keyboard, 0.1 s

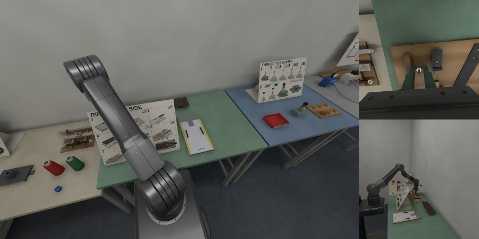R -432 691 663, 0 100 0, 96 0 28, 20. Base. Head -14 47. Camera 721, 0 73 68, 100 0 0

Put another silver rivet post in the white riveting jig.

> x20
